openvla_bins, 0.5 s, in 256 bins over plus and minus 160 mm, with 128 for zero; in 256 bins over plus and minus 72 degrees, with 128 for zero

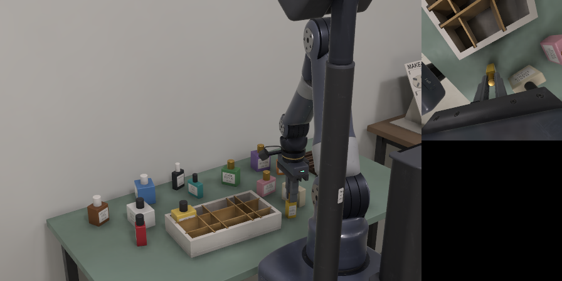R 236 163 1713, 2 92 40, -32 -37 87, 14. Base. Camera 899, -2 -92 -39

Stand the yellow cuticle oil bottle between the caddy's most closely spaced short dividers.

125 112 119 128 132 130 0 128 128 128
